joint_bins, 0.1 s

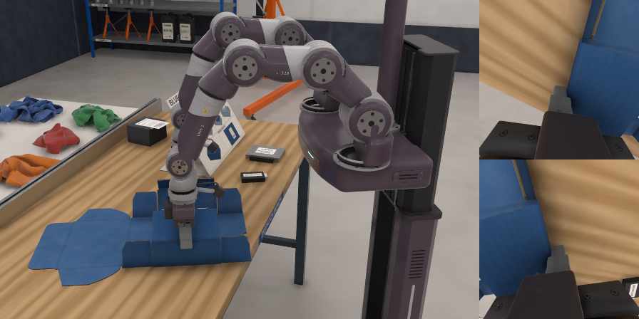R joints -4 46 25 86 -1 23 5, 471 -164 84, -1 -1 -100, -2 -100 1, 0. L joints -5 43 32 80 -1 26 5, 477 152 86, -1 1 -100, -2 -100 -1, 0. Torso joints 793. Base. Camera 466 1298 821, -10 -91 -41, -99 11 -1

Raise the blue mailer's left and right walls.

124 129 128 127 128 128 132 0 123 129 128 127 128 128 133 0 128 128 128 128
